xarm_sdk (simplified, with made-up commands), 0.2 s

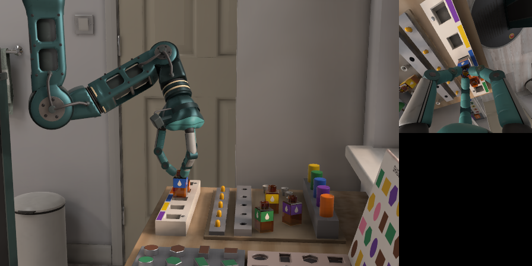R 343 23 95, 0 0 -100, -56 83 0, 14, tips 0 -16 152, 13 8 152, -13 7 152. Base. Camera 471 -1232 422, -7 98 -19, 100 7 0
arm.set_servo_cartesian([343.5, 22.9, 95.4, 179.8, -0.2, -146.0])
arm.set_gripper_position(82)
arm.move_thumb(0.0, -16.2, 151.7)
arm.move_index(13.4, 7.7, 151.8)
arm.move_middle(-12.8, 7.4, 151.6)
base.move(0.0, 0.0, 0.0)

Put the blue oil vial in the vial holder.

arm.set_servo_cartesian([343.5, 22.9, 90.3, 179.8, -0.2, -146.0])
arm.set_gripper_position(0)
arm.move_thumb(0.0, -12.3, 149.8)
arm.move_index(10.4, 3.7, 149.8)
arm.move_middle(-10.2, 4.1, 150.2)
base.move(-0.2, 0.0, 0.0)
